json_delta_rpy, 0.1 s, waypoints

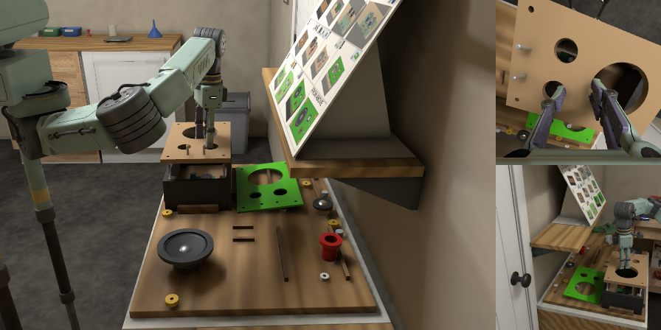R 593 106 178, -7 -2 -100, -34 94 0, 43. Base. Camera 680 -913 590, 2 90 -44, 100 -2 0

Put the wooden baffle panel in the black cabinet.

{"arm": {"position": {"x": 0.0, "y": -0.2, "z": 1.1}, "rotation": {"roll": 0.0, "pitch": 0.1, "yaw": -0.1}, "grip": 0.28}, "base": {"forward": 0.0, "left": 0.5, "turn_left": 0.0}}
